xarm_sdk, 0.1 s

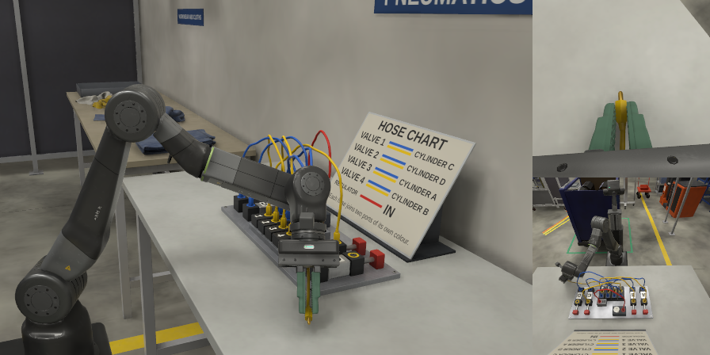R 485 -372 44, -22 -49 -84, -91 42 -1, 12. Base. Camera 69 -1106 551, 39 87 -30, 92 -40 2
arm.set_servo_cartesian([484.5, -371.7, 43.8, -179.2, -32.5, -115.1])
arm.set_gripper_position(92)
base.move(0.0, 0.0, 0.0)

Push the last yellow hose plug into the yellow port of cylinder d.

arm.set_servo_cartesian([503.7, -366.5, 64.7, -178.2, -23.3, -117.2])
arm.set_gripper_position(0)
